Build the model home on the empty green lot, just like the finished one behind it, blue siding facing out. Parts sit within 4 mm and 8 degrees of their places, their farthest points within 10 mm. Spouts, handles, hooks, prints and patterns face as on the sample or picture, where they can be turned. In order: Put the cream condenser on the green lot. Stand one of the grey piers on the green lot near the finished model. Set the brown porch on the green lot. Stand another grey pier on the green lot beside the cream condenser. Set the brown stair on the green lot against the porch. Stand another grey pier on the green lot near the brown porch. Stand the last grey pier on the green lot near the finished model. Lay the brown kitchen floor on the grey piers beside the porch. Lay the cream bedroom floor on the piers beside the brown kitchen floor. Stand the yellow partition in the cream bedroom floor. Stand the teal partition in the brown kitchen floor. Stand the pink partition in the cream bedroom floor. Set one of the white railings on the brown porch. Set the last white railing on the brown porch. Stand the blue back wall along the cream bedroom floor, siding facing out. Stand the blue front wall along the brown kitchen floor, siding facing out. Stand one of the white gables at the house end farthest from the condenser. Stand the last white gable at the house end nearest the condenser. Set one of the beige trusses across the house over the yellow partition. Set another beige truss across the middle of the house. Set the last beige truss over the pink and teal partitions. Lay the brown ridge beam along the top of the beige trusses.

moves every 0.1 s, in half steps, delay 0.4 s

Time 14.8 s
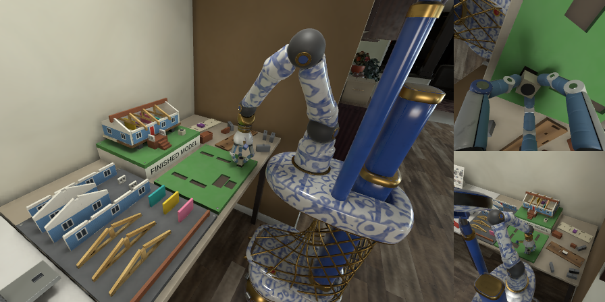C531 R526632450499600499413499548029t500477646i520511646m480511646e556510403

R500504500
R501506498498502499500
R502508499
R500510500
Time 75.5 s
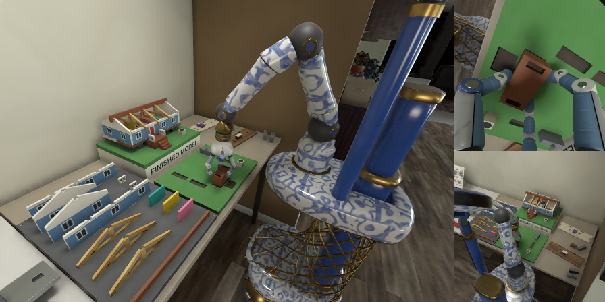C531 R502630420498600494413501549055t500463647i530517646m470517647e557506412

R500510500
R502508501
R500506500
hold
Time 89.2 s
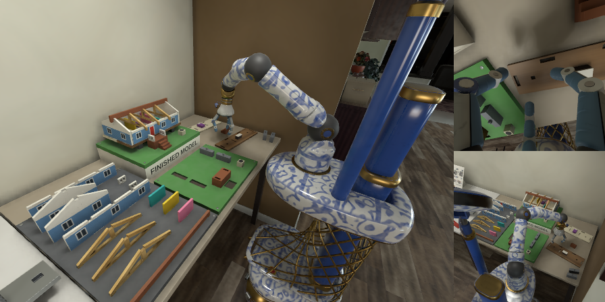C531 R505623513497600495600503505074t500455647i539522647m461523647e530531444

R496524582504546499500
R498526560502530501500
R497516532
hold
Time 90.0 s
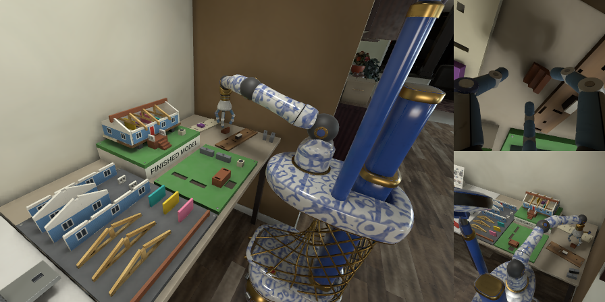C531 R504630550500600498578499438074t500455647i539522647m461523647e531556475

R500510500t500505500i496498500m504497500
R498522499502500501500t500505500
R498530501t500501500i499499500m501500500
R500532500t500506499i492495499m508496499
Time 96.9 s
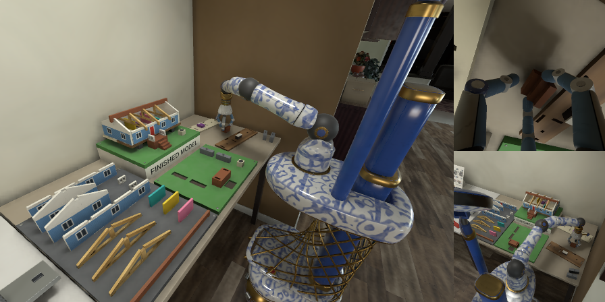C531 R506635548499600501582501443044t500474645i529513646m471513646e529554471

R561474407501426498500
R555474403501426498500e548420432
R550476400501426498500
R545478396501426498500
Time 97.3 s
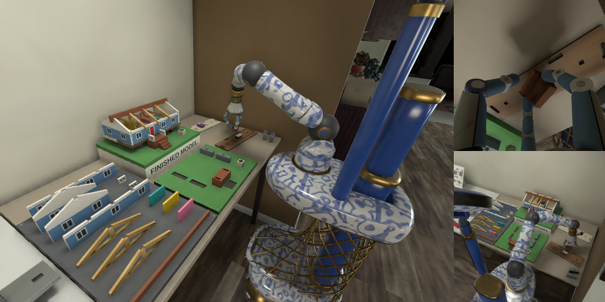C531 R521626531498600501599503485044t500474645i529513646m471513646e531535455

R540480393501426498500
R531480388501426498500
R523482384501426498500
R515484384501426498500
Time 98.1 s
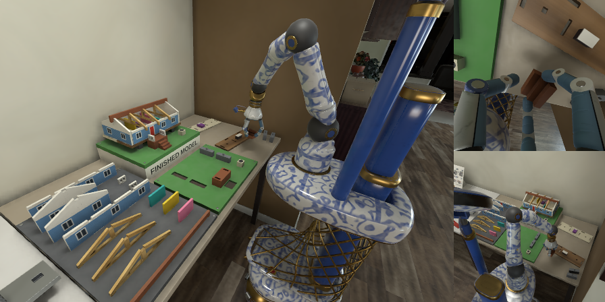C531 R539617488495600502561501580044t500474645i529513646m471513646e562502428

R494496440501462498500e597494607
R487494426500450500500e574504593
R478494405502436501500e533506544
R470494397504430501500e498500506
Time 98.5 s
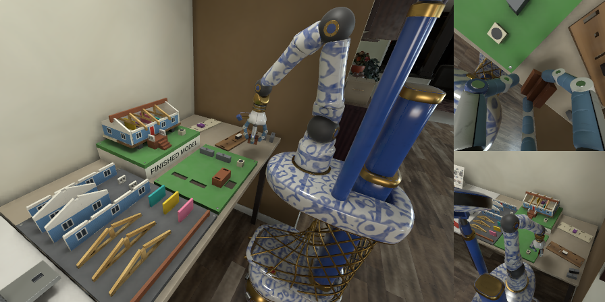C531 R540615468495600502521499598044t500474645i529513646m471513646e584495426

R466496397502428501500e474496481
R459500398502426501500e459496445
R453502398502426499500e451498389
R443504397502430499500e448510347
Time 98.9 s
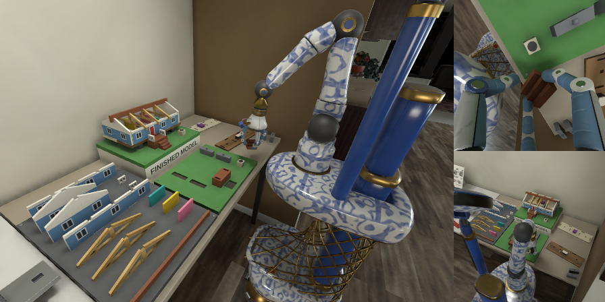C531 R537614452495600502484498599044t500474645i529513646m471513646e598494442

R437514398502436501500e448522355
R445542414499452502500e438532384
R461570439498472501500
R479580469498486501500
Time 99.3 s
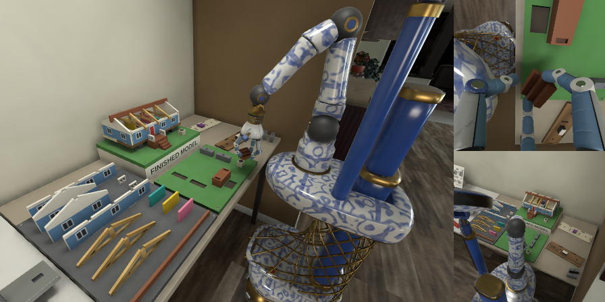C531 R529614430495600502436495577044t500474645i529513646m471513646e590494430

R492572492
R499544502
R499516504500502500500
hold
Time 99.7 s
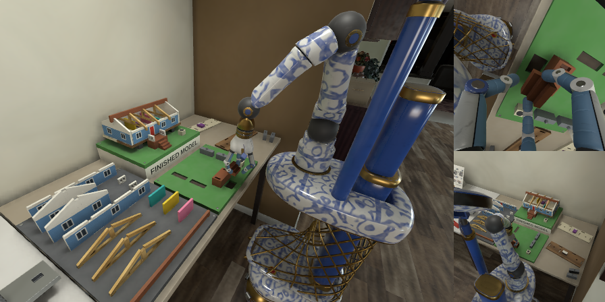C531 R519622412495600502414494550044t500474645i529513646m471513646e577500404

hold
hold
R499502502499500502500
R498506501501500502500
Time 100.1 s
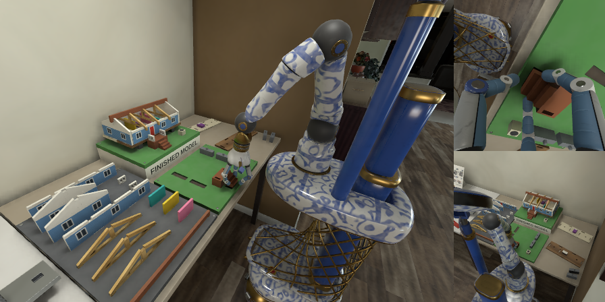C531 R518632411494600501413494549044t500474645i529513646m471513646e569504399

R498508501501500502500
R500510500
R501512502
R499512502
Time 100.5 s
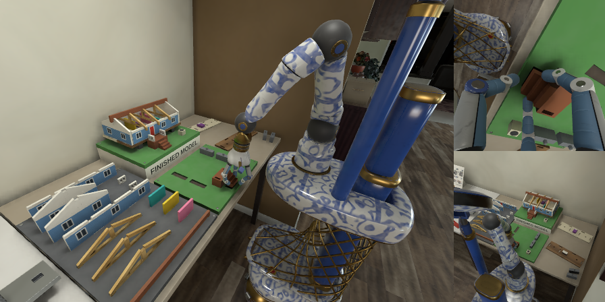C531 R518632411494600501413494549044t500474645i529513646m471513646e569505399

R500510500
R500508500
R500506500
R500504500
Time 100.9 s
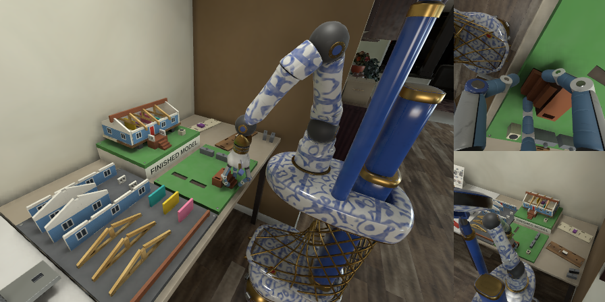C531 R517635411493600502413493549044t500474645i529513646m471513646e567506399

hold
hold
R500500500t500499500i492499498m508499498
R500498500t500494501i497502499m503502499
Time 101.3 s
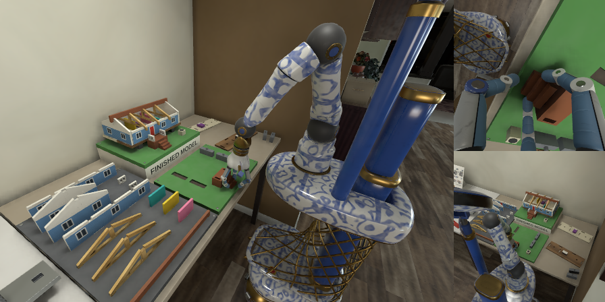C531 R517637411493600502413493549044t500474645i529513646m471513646e566506399

Rt500489502i503505501m498505501
Rt500488502i505506501m495506501
Ri505506501m495506501
hold
R500494500t500498500
R500468500t500493500i506503500m494503500
R501440504t500488500i510506500m490506500
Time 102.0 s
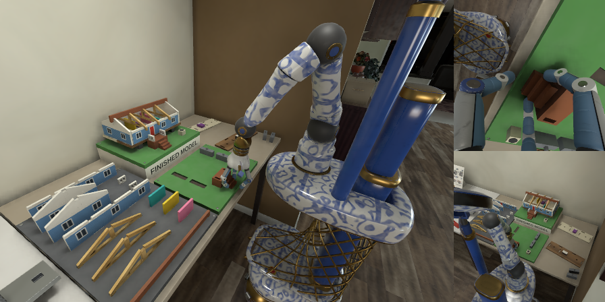C531 R517636411493600502413493549055t500464646i532517646m469517646e566506399

R507428527t500484500i514508500m486508500
R512432553501498498500t500483500i515509500m484509500e551468547
R516448579t500487500i512507500e537474556
R521466597501498498500e522480558
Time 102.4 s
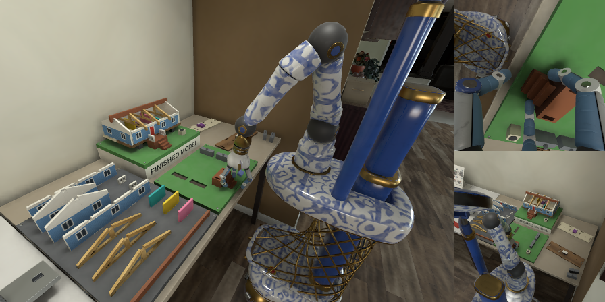C531 R517634411493600502413493549067t500459647i536521647m464521647e568505399

R525478606501498498500
R529484605501498496500
R534488605
R538492606501498498500
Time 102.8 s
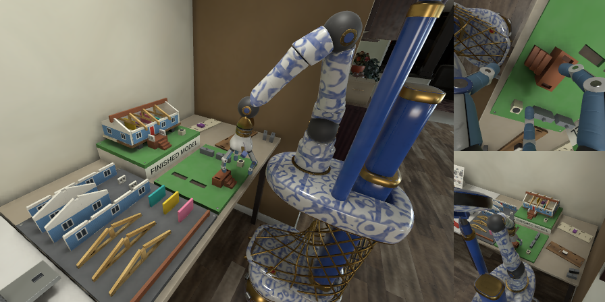C531 R520620421493600501412493548105t500439647i552530647m448530647e578498409

R542496605501498498500
R544498603501498496500
R547498600
R550500599502498499500e476506512
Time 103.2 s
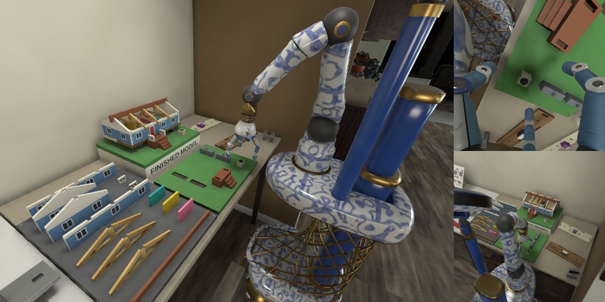C531 R525616443494600501412495547111t500437647i555532647m446531647e582495421

R554502598502498499500e467508514
R557504596501498496500e461510521
R559506595e461514531
R562508592501498498500e461516537
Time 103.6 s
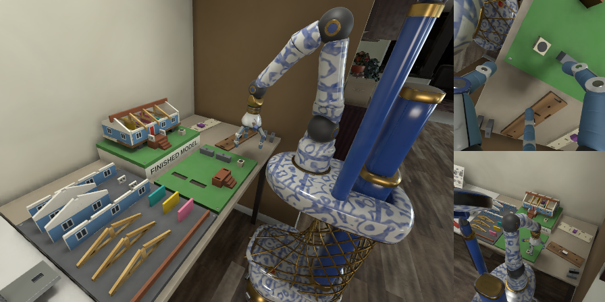C531 R535615465496600500411496545111t500437647i555532647m446531647e581495427

R567508589501498498500e461516543
R568510587501498496500
R572512584
R573512580501498498500
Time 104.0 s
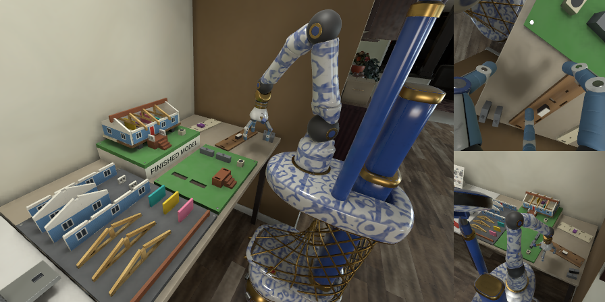C531 R546616485497600499410497544111t500437647i555532647m446531647e574497432

R578514577501498498500
R578518573
R579524569501498498500e490530574
R576528564e495534573
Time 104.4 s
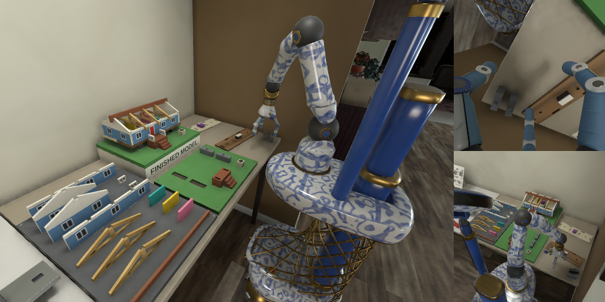C531 R561618503498600499409499542111t500437647i555532647m446531647e567501443

R559530549
R542530534502500499500
R522518516
R509506506
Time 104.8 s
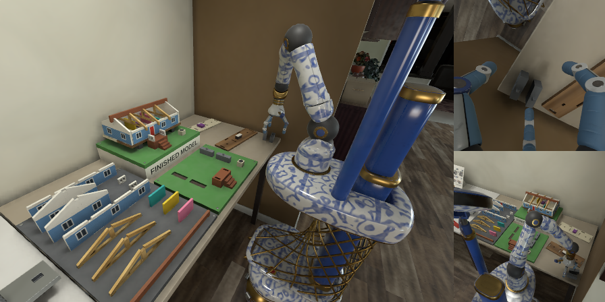C531 R577622519499600498409499541111t500437647i555532647m446531647e565507459

hold
hold
R498500499
hold
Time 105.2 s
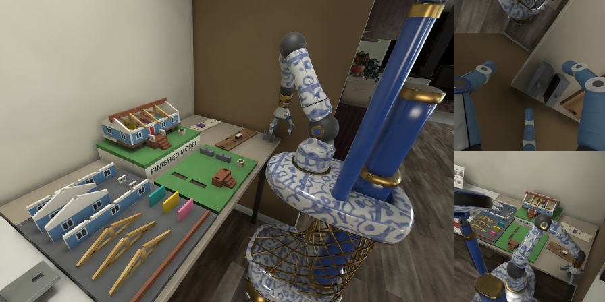C531 R587628527499600498408500540111t500437647i555532647m446531647e565512470

hold
R498498499
hold
hold
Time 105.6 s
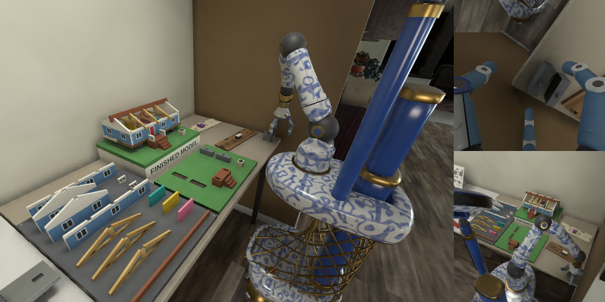C531 R587628527499600499408500540111t500437647i555532647m446531647e566512470

hold
R501512502500494500500t500506500i497498500m504498500
R500524506500488500500
R500532506i497498500m504498500
R499536502502496501500i497498500m503498500
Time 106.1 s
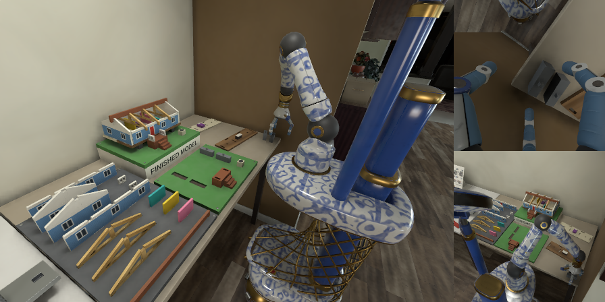C531 R586627527499600499409500540111t500437647i555532647m446531647e565512470

R500532500i497498500m502499500
R500524500t500498500i498499500m503498500
R500512500t500503500i493496500m508496500
R501504498t500499500i499500500m501500500
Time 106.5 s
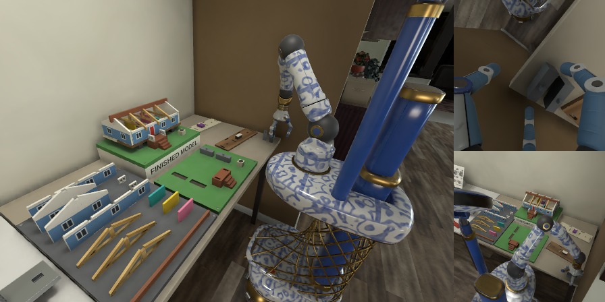C531 R587633528499600499406500535102t500442647i552530647m449529647e565514473

Rt500504500i495497500m504498500
Rt500500499i502501500m496502500
Rt500502500i498499500m502498500
Rt500506500i496498500m504497500
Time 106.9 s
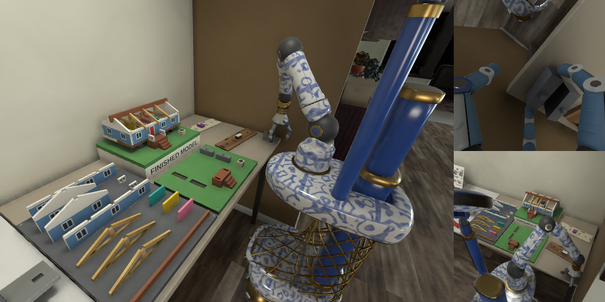C531 R586637528499600500406499535094t500443647i548527647m454527647e565516476

Rt500512501i491495500m504498500
Rt500510500i496498500m504498500
Rt500499500
Rt500499499i494497499m509496499
Rt500501499i490495498m512494498
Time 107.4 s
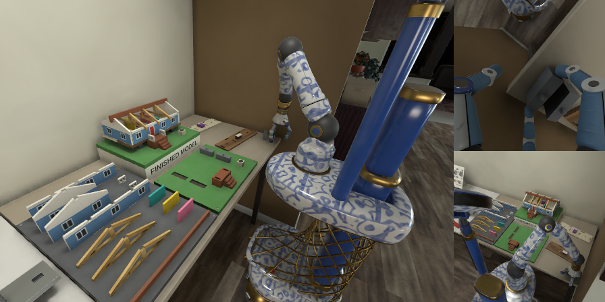C531 R587637528499600500406499535088t500447647i545526647m456525647e566516476

hold
Rt500503500i490497499
Rm510497499
hold
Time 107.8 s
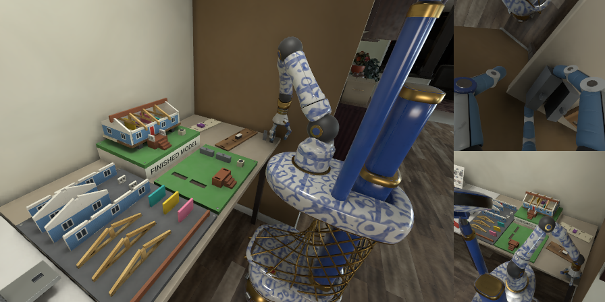C531 R587637528499600500406499535082t500452646i544524647m457524647e566516476

hold
hold
hold
hold
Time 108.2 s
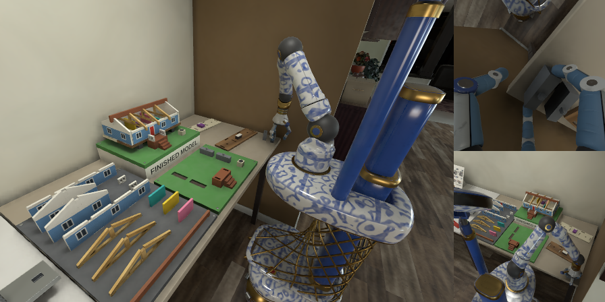C531 R587637528499600500406499535078t500455646i544521646m457521646e565516476

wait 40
R501498502
hold
R500500500
hold
hold
R492478492500498500500
R482454481500494500500
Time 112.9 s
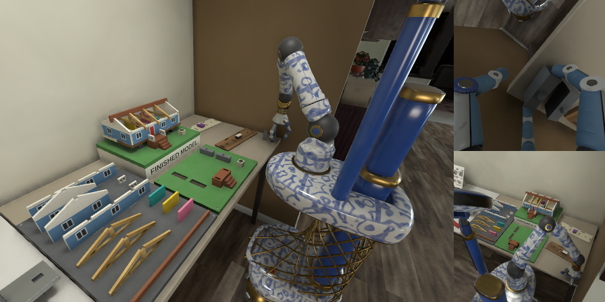C531 R587637528499600500406499535078t500456646i544521646m457521646e566516476

R463442461498486499500e495460436
R447444444498478499500e497456420
R434452430498472499500e507456415
R429458425498468499500e519458416
R426466422498466501500e525464422
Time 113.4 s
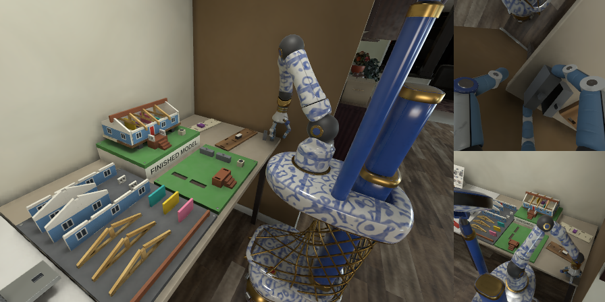C531 R585633526499600500406499533078t500456646i544521646m457520646e566513472

R426472422498466501500
R427476420498468501500
R425478419498468501500
R423482419498470501500
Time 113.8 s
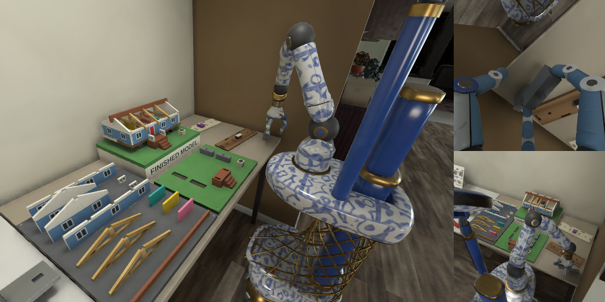C531 R572622512500600499401500514078t500456646i544521646m457520646e567503454

R422484421498470501500
R423486419498470501500
R425488419498472501500
R425492419498472501500
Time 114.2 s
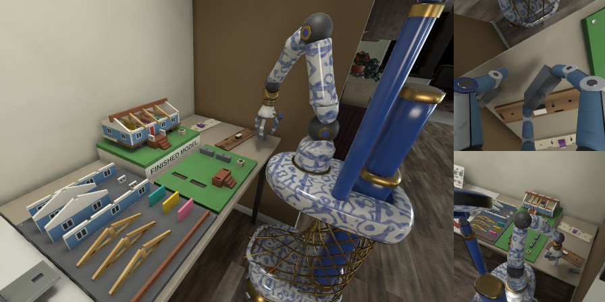C531 R556617495499600499401499490078t500456646i544521646m457520646e575498440

R423494419497472503500
R423494419497472503500
R423496419497472503500e472506474
R421500416497470503500
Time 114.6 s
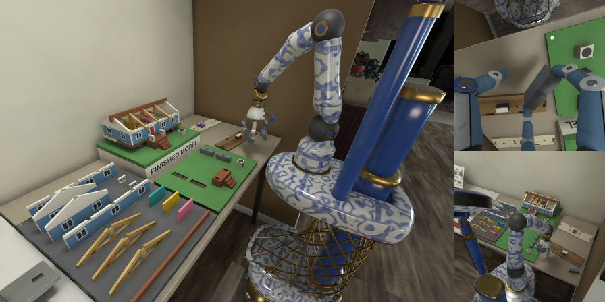C531 R538613476500600498406499467078t500456646i544521646m457520646e579496433

R421502418497470503500
R422504421497470503500
R422506421497468503500
R423510419499468504500
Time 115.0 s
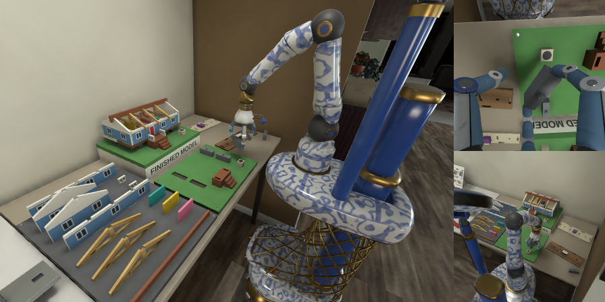C531 R524612460499600497414498450078t500456646i544521646m457520646e576496430

R423514419499468504500
R421520418497468503500e444532464
R424528423497470503500
R428542429499474504500
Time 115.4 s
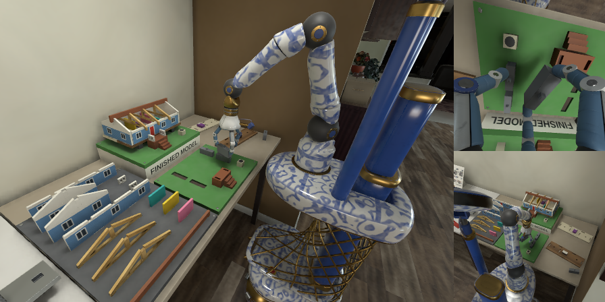C531 R507613443499600496427496432078t500456646i544521646m457520646e567499424

R440554440499480504500
R462560463
R485558488
R496536501498500501500
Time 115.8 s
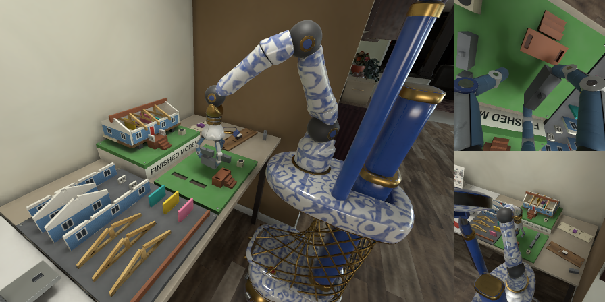C531 R491617425499600495445495417078t500456646i544521646m457520646e556506416

R499514502
hold
hold
hold
